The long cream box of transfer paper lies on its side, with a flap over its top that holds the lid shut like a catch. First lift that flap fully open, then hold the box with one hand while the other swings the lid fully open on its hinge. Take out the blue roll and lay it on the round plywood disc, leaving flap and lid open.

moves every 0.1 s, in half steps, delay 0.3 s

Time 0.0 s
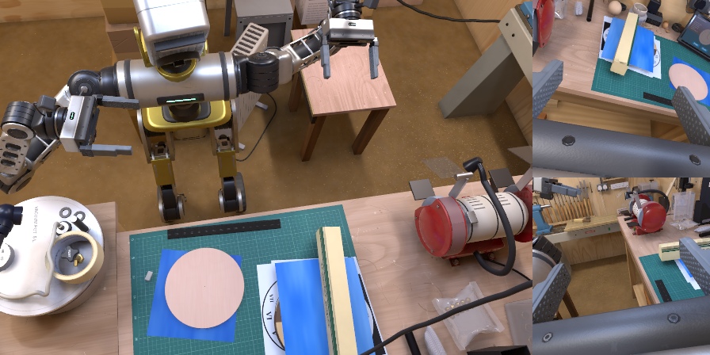C564 R447678361600507503504490401110e355736358 L565679402510539408402489485110e567725477

hold
R500496500 L500496500
R500484500e500484500 L500484500e500484500
R500468500e500468500 L500468500e500468500
R500454500e501454498 L500454500e502454499
R500448500e499448496 L500448500e505448497
R500450500e499450496 L500450500e502450499
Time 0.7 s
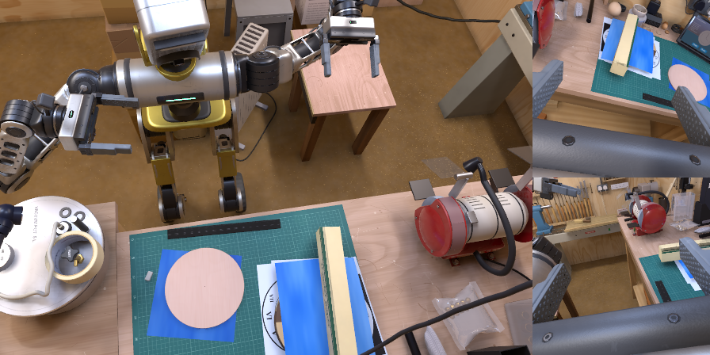C564 R447674361600507503504490401110e355732358 L565676402510539408402489485110e567722477

R500458500e500458500 L500458500e500458500
R500460500e500460500 L500460500e500460500
R500462500e499462502 L500462500e498462499
R500460500e500460500 L500460500e500460500
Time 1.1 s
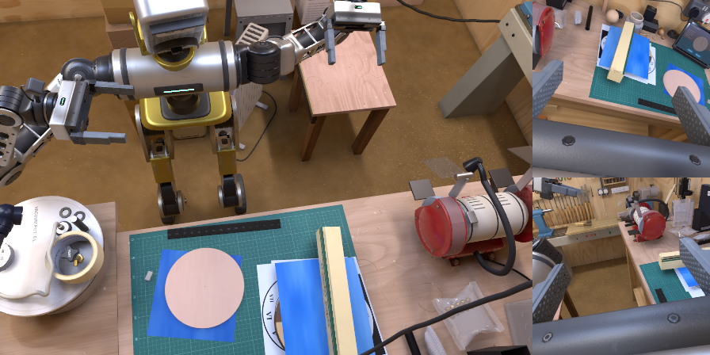C564 R447664361600507503504490401110e355722357 L565665402510539408402489485110e568711476

R500460500e500462500 L500462500e500462500
R500466500e501468504 L500466500e496466501
R500480500e500482508 L500480500e493480504
R500494500
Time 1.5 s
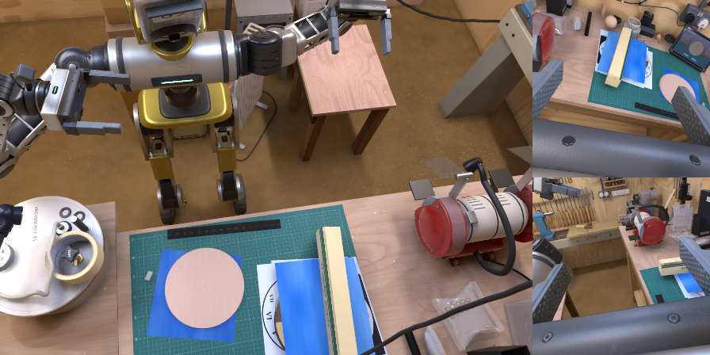C564 R447655361600507503504490401110e355713357 L565657402510539408402489485110e568703476

hold
hold
hold
hold
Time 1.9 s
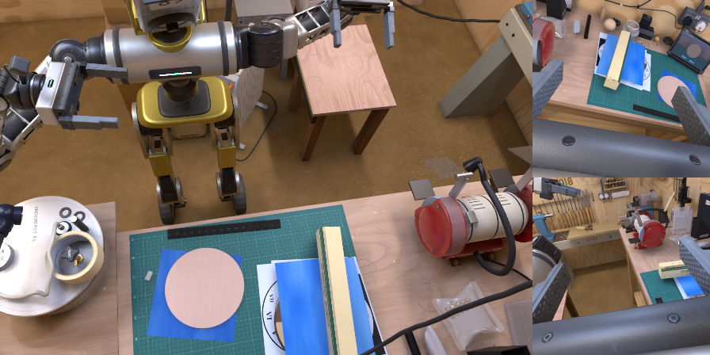C564 R447653361600507503504490401110e355711358 L565654402510539408402489485110e567701477

L501500498
L504498495
L508496486501502502500
L514492473503504503500e522482481
L520490460505506504500e531474471
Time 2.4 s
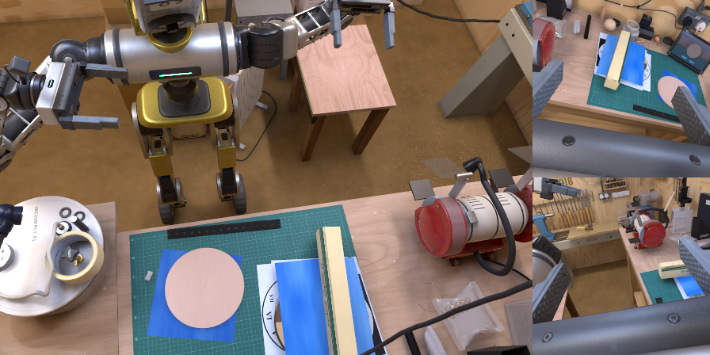C564 R447653361600507503504490401110e355711358 L565654401510539408402489485110e567700477

L523492448507506506500e535472464
L527494435510506507500e539468457
L529500419512508508500e540460449
L531508405514508508500e541458437
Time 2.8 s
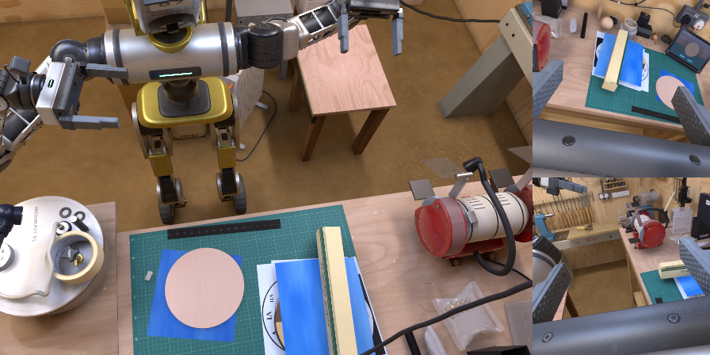C564 R447653361600507503504490401110e355711358 L568653395505542409402486488110e571697473

L529518392516506509500e541464429
L526530379520506510500e539464413
L521546369523506509500
L512564362526504505500
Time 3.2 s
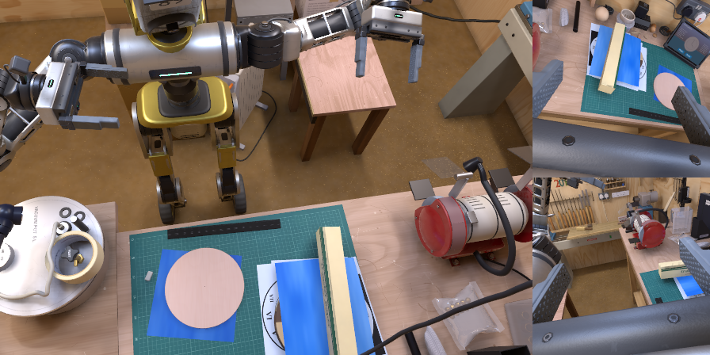C564 R447653361600507503504490401110e355711358 L575653377497551414402481492110e580689462

L504580362529504502500
L495596363531502501500
L485610371532502499500e502494390
L478620381530502496500e495498395
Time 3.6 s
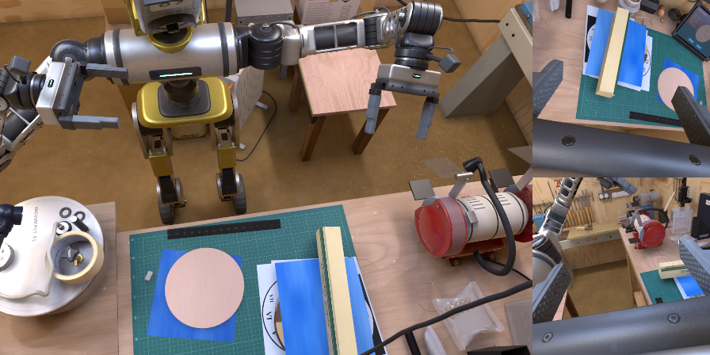C564 R447652361600507503504490401110e355711358 L578665349491565425403477492110e587682442

L470624394529504492500e487506399
L464630409528504489500e482516403
L462626423526504489500e477520414
L462618437522504488500e474520422
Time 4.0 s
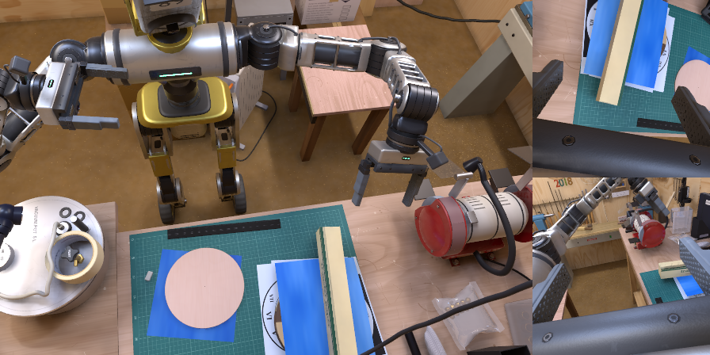C564 R447652361600507503504490401110e355711358 L575688322490581442402481490110e588680418

L462606452520506487500
L465594463518506488500
L470578473513504489500
L476560481509504492500
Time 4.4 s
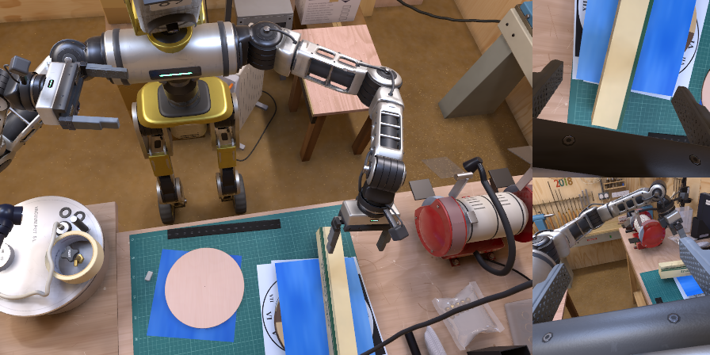C564 R447653361600507503504490401110e355711358 L565717305496592461401492491110e582685395

L482542489506502493500
L489524495503502497500
L496510499
L500502500500500500500
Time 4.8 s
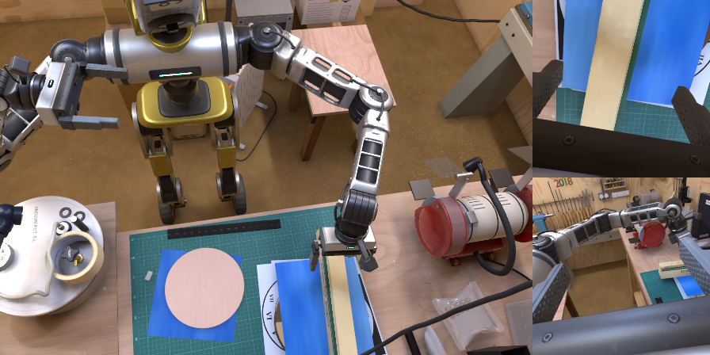C564 R447653361600507503504490401110e355711358 L560731301501595468400499494110e577689387

hold
hold
L504510495500500500497
L511520491
L516534486500500500497
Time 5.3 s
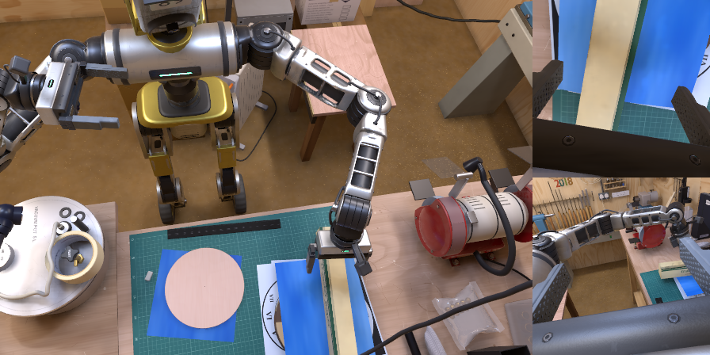C564 R447652361600507503504490401110e355711358 L560732300502595469400500494110e577689387

L519542485
L515542485500500500497
L508536488
L503526490500500500497
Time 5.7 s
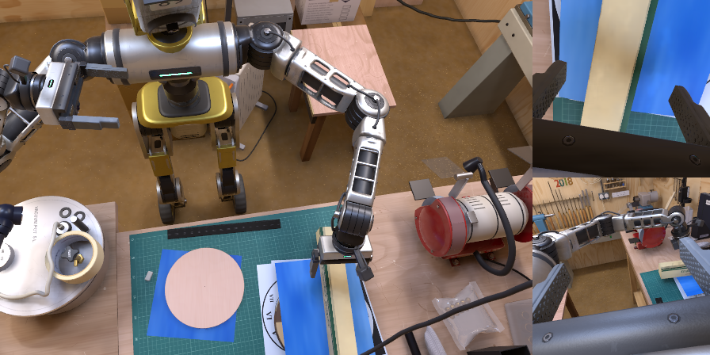C564 R447652361600507503504490401110e355711358 L562739298502595469400500494104e576691385

L501518496
L501508498500500500497
hold
L500500500500500500497
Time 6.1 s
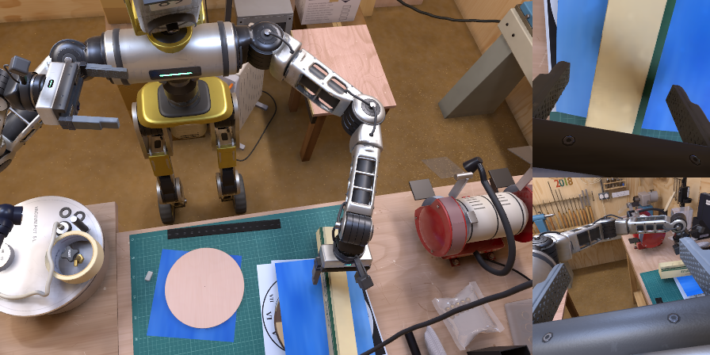C564 R447652361600507503504490401110e355711358 L564745296502595469400500494098e574694384

hold
L500500500500500500497
hold
L500500500500500500497
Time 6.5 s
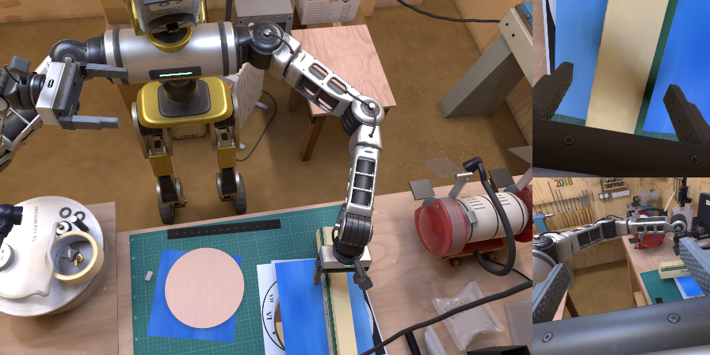C564 R447652361600507503504490401110e355711358 L564745296502595469400500494092e574694384

hold
L500500500500500500497
hold
L500500500500500500497
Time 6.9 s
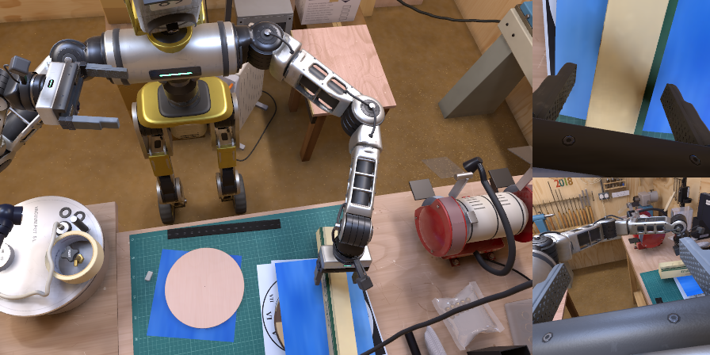C564 R447652361600507503504490401110e355711358 L564745296502595469400500494086e574694384

hold
L500500500500500500497
hold
L500500500500500500497
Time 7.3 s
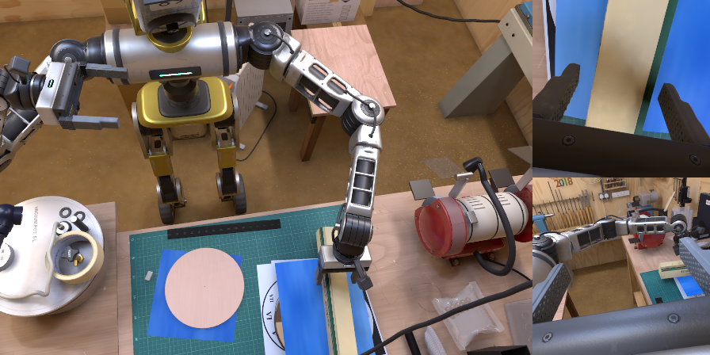C564 R447652361600507503504490401110e355711358 L564745296502595469400500494080e574694384

hold
L500500500500500500497
hold
L500500500500500500497
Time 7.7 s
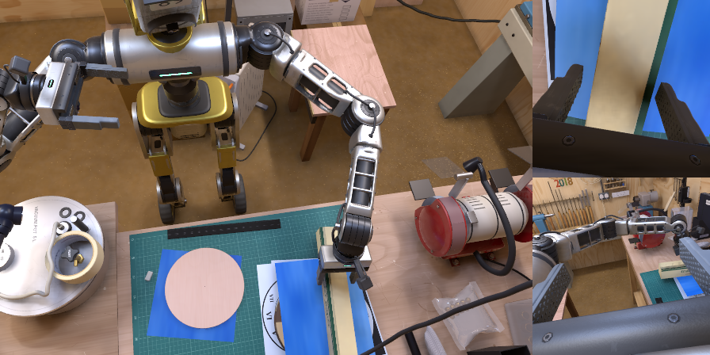C564 R447652361600507503504490401110e355711358 L564745296501595469400500494074e574694384

hold
L500500500500500500497
hold
L500500500500500500497
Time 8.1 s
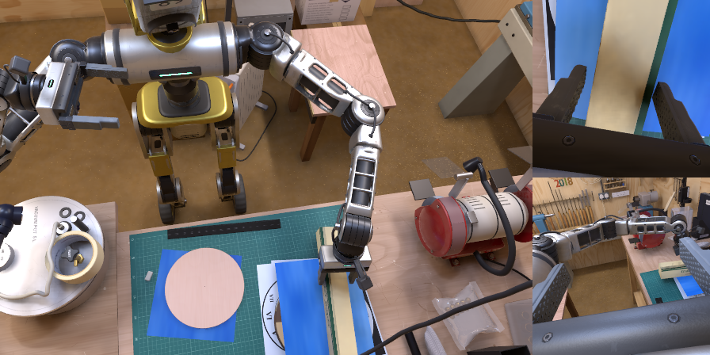C564 R447652361600507503504490401110e355711358 L564745296501595469400500494068e574694384

hold
L500500500500500500497
hold
L500500500500500500497
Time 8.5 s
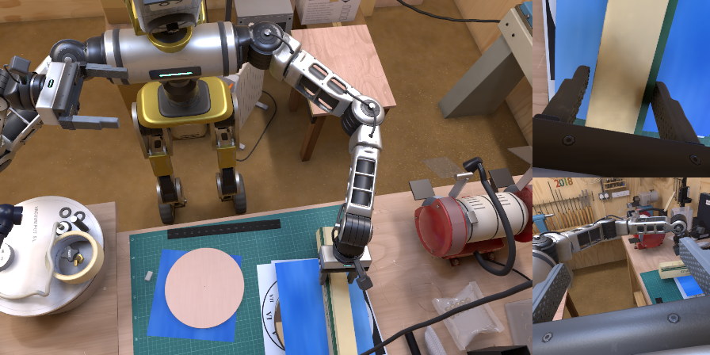C564 R447652361600507503504490401110e355711358 L564745296501595469400500494062e574694384

hold
L500500500500500500497
hold
L500500500500500500497
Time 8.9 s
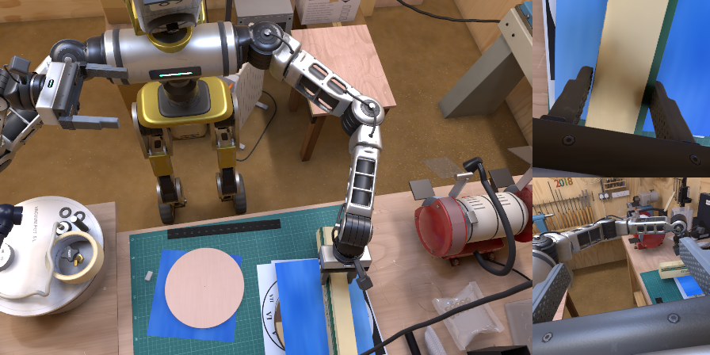C564 R447652361600507503504490401110e355711358 L564745296501595469400500494056e574694384

hold
L500500500500500500497
L500500500500500500497
L500500500500500500497
L500500500500500500497
L500500500500500500497
L500500500500500500497
L500496500500500500497
R499500496506502500500 L498486499500500500497
R498502491513502498500 L496470501500500500497
R494502484523504494500 L490448505498500499497
R494504477529506494500 L480432511498500499497
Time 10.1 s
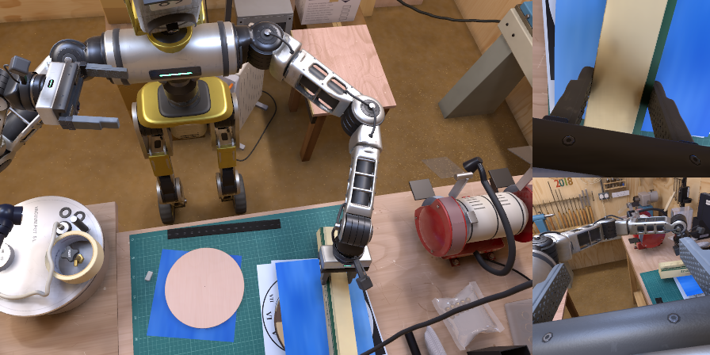C564 R447652361600507503504490401110e355711358 L564745296501595469400500494053e574694384

R493504473533508493500 L460426516500504500500
R493504473535508493500 L440430520500508500500
R493502473535508493500 L424432524500510500500
R493502473535508493500 L418434526500510500500
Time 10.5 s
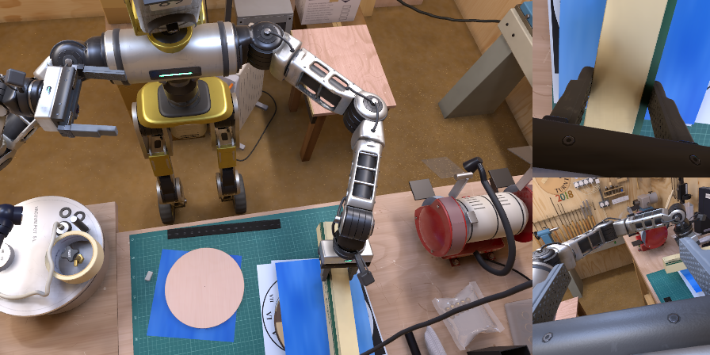C564 R446653357600503501501505400110e354713361 L561735297502595469400500494053e575690384

R494504471536510491500 L415434528502510501500
R494506471536510491500 L415436528502510501500
R493506473535508493500 L415436528500510500500e481466478
R493504473535508493500 L415436528500510500500e479466477
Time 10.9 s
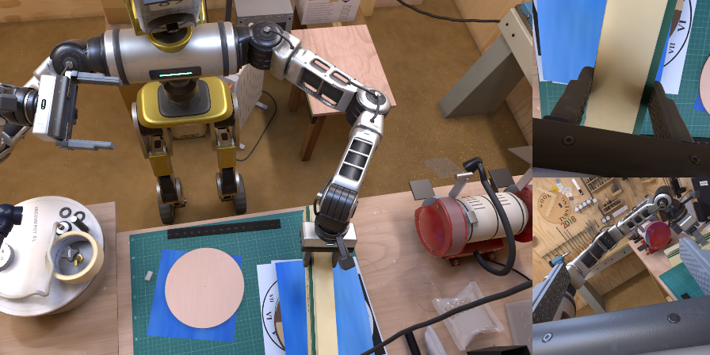C564 R444654352600499495496531405110e351715365 L546721302500595469400500501053e575685383

R493504473535508493500 L415434528500512500500e474466474
R493504473535508493500 L415434528499512502500e470464473
R494506471535508493500 L415436528499510502500
R494504471536508491500 L415436528500510500500
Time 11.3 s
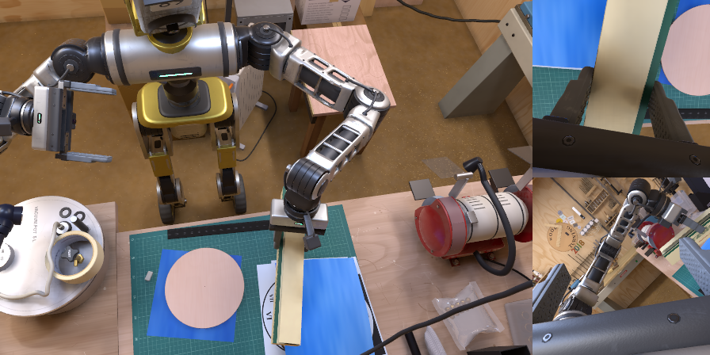C564 R443655346599495488493555417110e348715369 L528707308498595469400501508053e571679379

R491506473536508491500 L415436528500512500500
R491506473535508493500 L415434528500512500500e455440481
R493506473535508493500 L415434528500510500500e450432486
R493506473535508493500 L415434528500510500500e450428494
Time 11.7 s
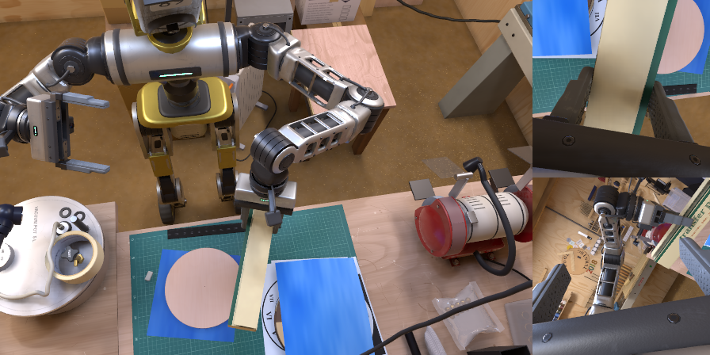C564 R442656340598494481492576435110e345712373 L510693314495595469401500516053e563671373

R494506471535508493500 L415436528499510502500e444436492
R494504471535508493500e487478509 L415434528499510502500e440436498
R493506473535508493500 L415436528500510500500e435438502
R491506473533510493500 L415436528500510500500e430442505
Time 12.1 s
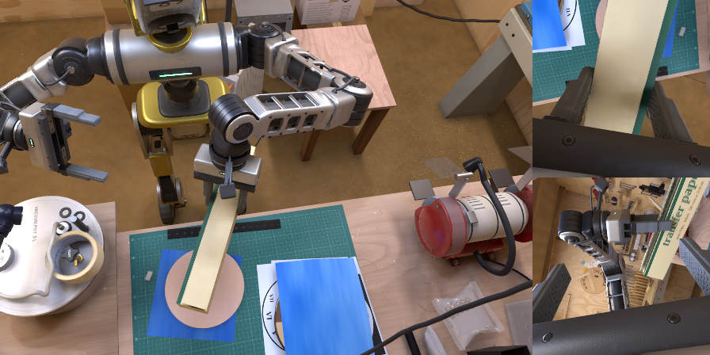C564 R440657333596495473494592461110e341707377 L490677321493595470403501525053e550654369

R495508474533508493500 L417436528500512500500e427450506
R501510475531506494500 L421440527499510502500e431448516
R513514477522506496500 L438454520499508502500e445458518
R522518481511504497500 L459468513
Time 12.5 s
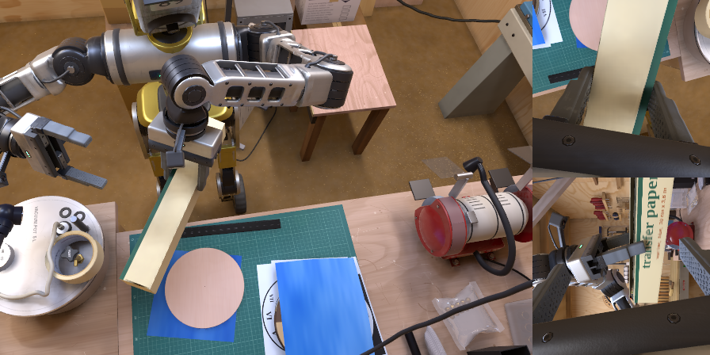C564 R438658327594498466497599486110e338702378 L472664327491595471405500532053e534641370

R525516486504502499500 L482484505
R519512491 L496494501
R510506495 L500498500
R502502499 L499500502498502499500
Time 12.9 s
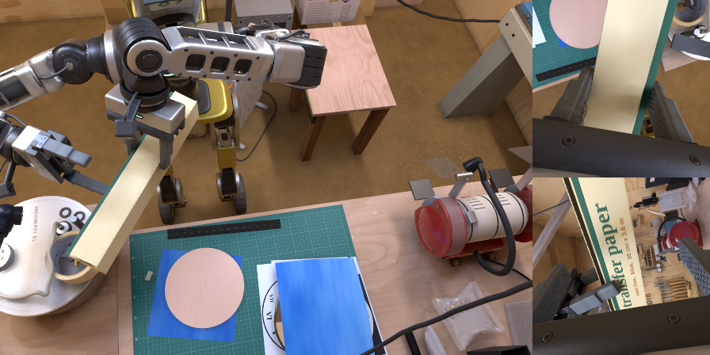C564 R441661323593500463500600499110e338699377 L460655331489595472407500536053e526635372

R500500500
L500500500500500500500
hold
hold
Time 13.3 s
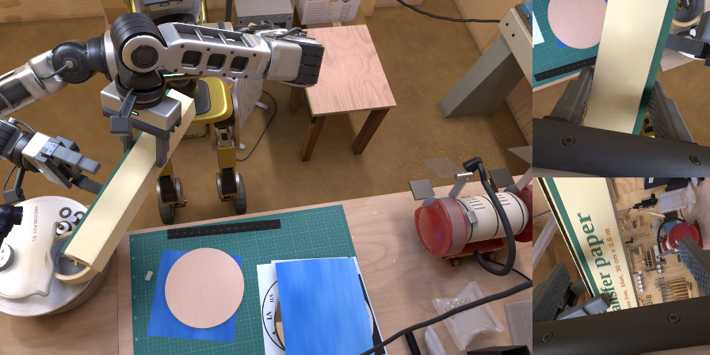C564 R443663321593500463500600500110e340700374 L460655331489595471407500537053e525635372

R509502498
R519502493
R526502491
R526504491
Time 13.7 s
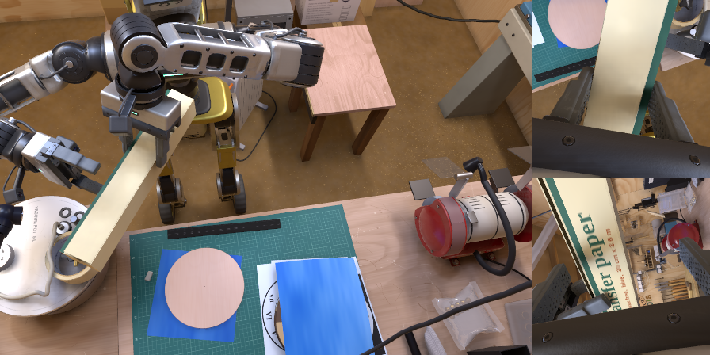C564 R443663321593500463500600500110e340700374 L460655331489595471407500537053e525635372

R521502491 L500498500
R517498492
R514492496
R511486497
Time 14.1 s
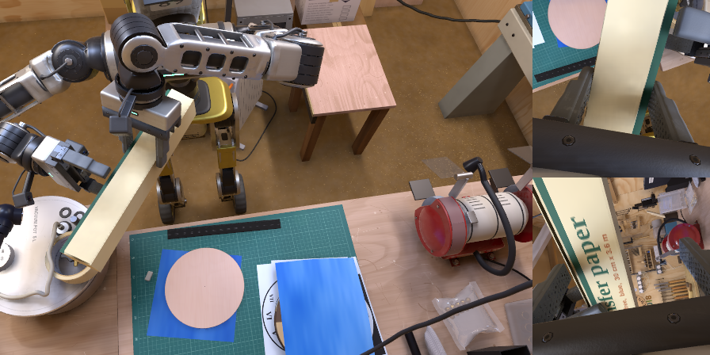C564 R448663320593500463500600500110e343701369 L460655331489595471407500537053e525635372

R511480497
R514480496
R516482494
R519484493
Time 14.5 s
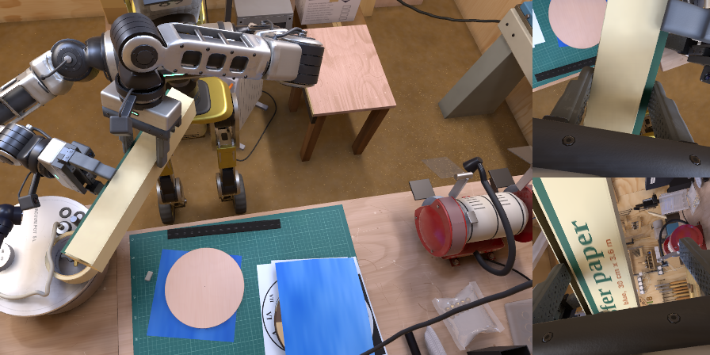C564 R451661318593500463500600500110e347702364 L460655331489595472407500536053e525635372

R523494492
R526502491
R524506490
R521506493
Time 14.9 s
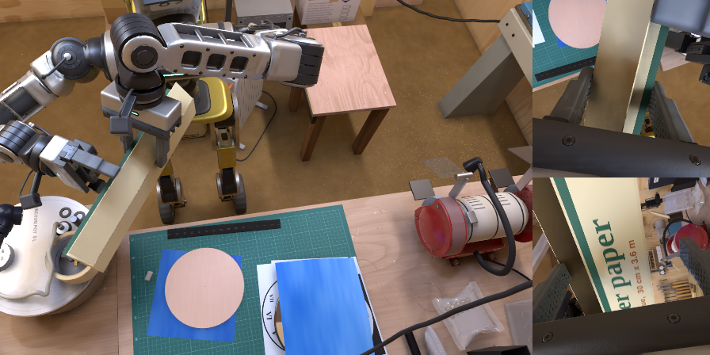C564 R455657317593500463500600500110e351701358 L460655331489595472407500537053e525635372

R514508496
R505508497500500500497
R498502499500500500497
R491494504500500500497
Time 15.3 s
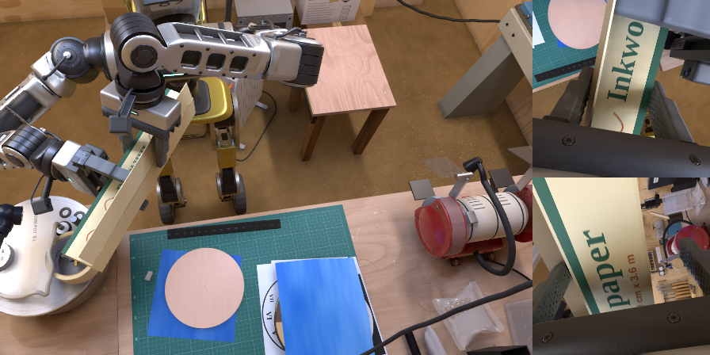C564 R459658315593500463500600500110e354702355 L460655331489595471407500537053e525635372

R488488505
R491488504500500500497
R496492501
R498496501500500500497
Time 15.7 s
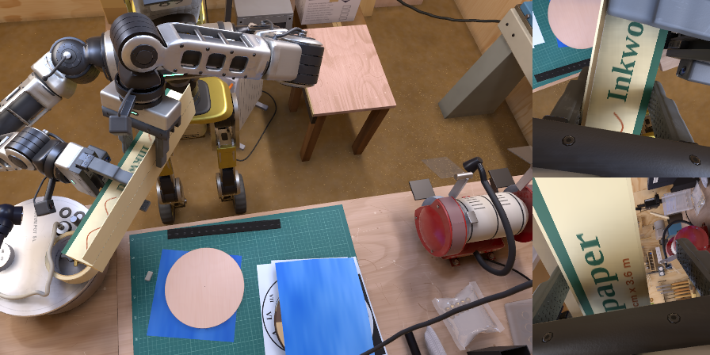C564 R459659315593500463500600500104e354702355 L460655331489595471407500537053e525635372

hold
R500500500500500500497
hold
R500500500500500500497
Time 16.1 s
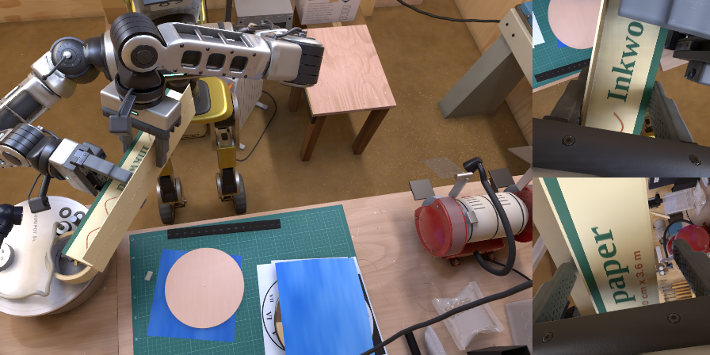C564 R458657316593500463500600500098e353701356 L460655331489595471407500537053e525635372

hold
R500500500500500500497
hold
R500500500500500500497
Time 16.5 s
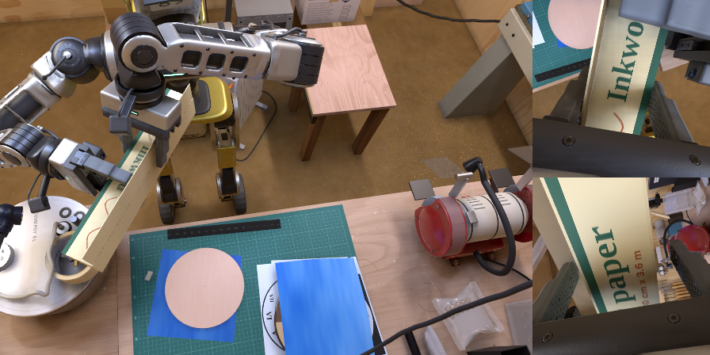C564 R458657316593500463500600500092e353701356 L460655331489595471407500537053e525635372

hold
R500500500500500500497
hold
R500500500500500500497
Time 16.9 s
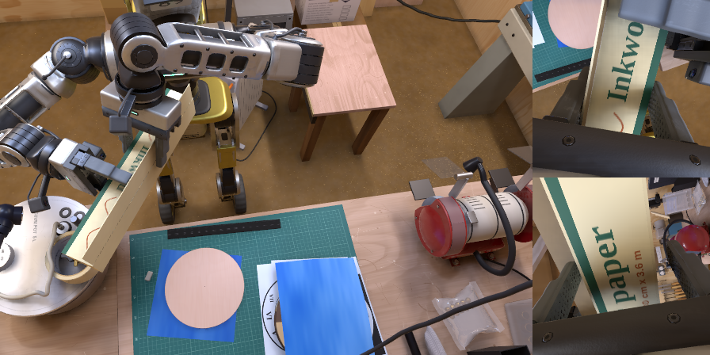C564 R458657316593500463500600500086e353701356 L460655331489595471407500537053e525635372

hold
R500500500500500500497
hold
R500500500500500500497
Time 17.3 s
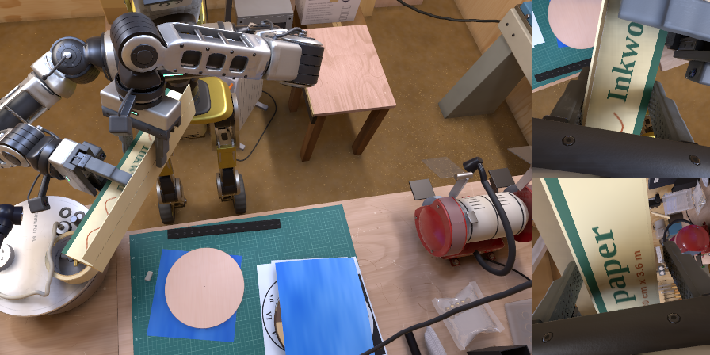C564 R458657316593500463500600500080e353701356 L460655331489595471407500537053e525635372

hold
R500500500500500500497
hold
R500500500500500500497
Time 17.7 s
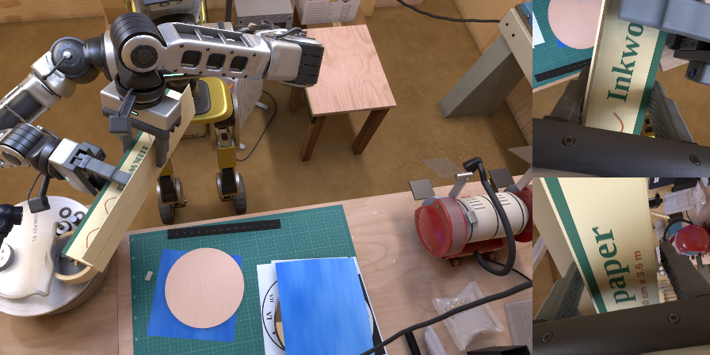C564 R458657316593500463500600500074e353701356 L460655331489595471407500537053e525635372

hold
R500500500500500500497
hold
R500500500500500500497
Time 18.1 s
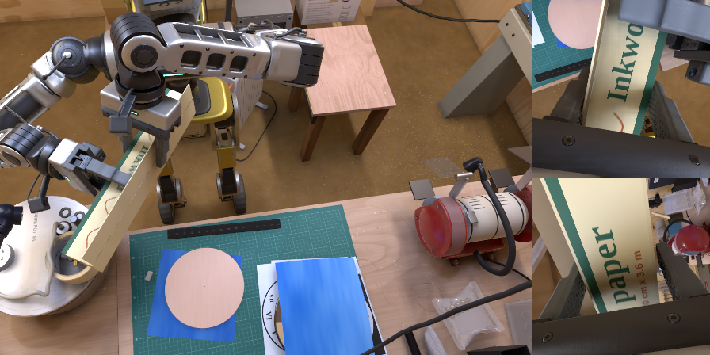C564 R458657316593500463500600500068e353701356 L460655331489595471407500537053e525635372

hold
R500500500500500500497
hold
R500500500500500500497
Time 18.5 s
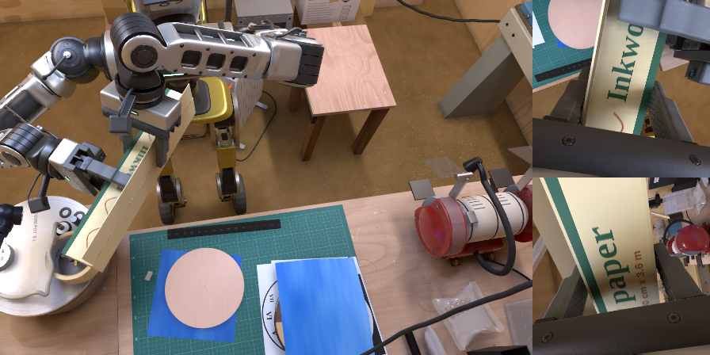C564 R458657316593500463500600500062e353701356 L460655331489595471407500537053e525635372

hold
R500500500500500500497
hold
R500500500500500500497
